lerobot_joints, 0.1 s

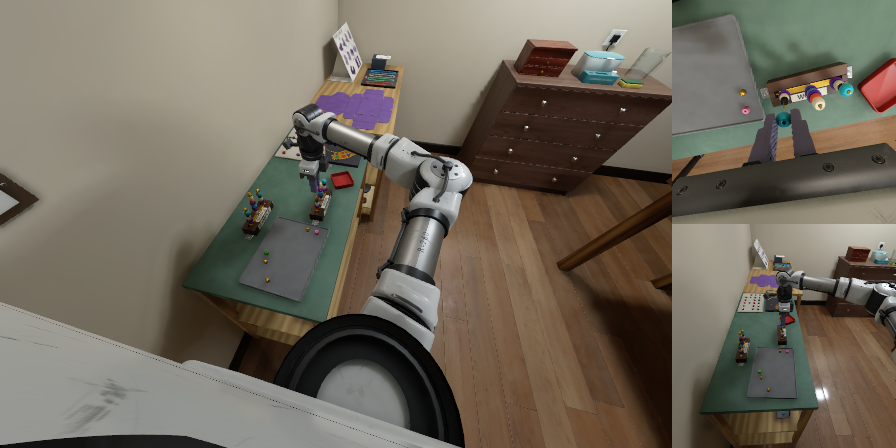R joints 19 93 -91 85 -87 89 -24, 769 229 148, 0 0 -100, 100 0 0, 18. Torso joints 633. Base. Camera 243 19 658, 60 16 -79, 25 -97 0
{"j1.pos": 19.3, "j2.pos": 93.1, "j3.pos": -90.9, "j4.pos": 85.5, "j5.pos": -86.9, "j6.pos": 89.4, "j7.pos": -23.7, "grip.pos": 16, "t1.pos": 633.4, "forward.pos": 0.0, "left.pos": 0.0, "turn_left.pos": 0.0}

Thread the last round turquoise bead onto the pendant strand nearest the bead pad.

{"j1.pos": 19.4, "j2.pos": 91.8, "j3.pos": -92.2, "j4.pos": 85.6, "j5.pos": -88.1, "j6.pos": 88.1, "j7.pos": -23.6, "grip.pos": 12, "t1.pos": 633.4, "forward.pos": -0.2, "left.pos": 0.1, "turn_left.pos": 0.0}
